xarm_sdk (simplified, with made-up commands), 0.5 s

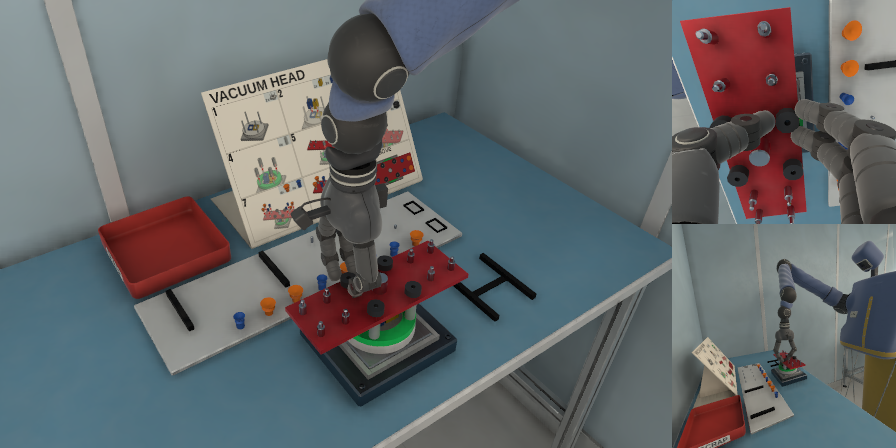R 663 -48 143, 4 -1 -100, 100 -6 4, 18, tips 0 -21 175, 15 20 178, -15 19 177. Base. Camera 101 261 755, 70 -35 -63, -45 -89 0
arm.set_servo_cartesian([662.9, -48.2, 142.6, 177.6, 0.7, 86.6])
arm.set_gripper_position(100)
arm.move_thumb(0.0, -20.8, 174.9)
arm.move_index(15.2, 20.4, 177.6)
arm.move_middle(-15.2, 18.7, 177.0)
base.move(0.0, 0.0, 0.0)

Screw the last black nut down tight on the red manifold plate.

arm.set_servo_cartesian([662.7, -48.7, 142.5, 177.7, 0.5, 86.5])
arm.set_gripper_position(128)
arm.move_thumb(0.0, -22.8, 175.9)
arm.move_index(15.2, 22.4, 177.6)
arm.move_middle(-15.2, 21.7, 178.0)
base.move(-0.1, 0.0, 0.0)
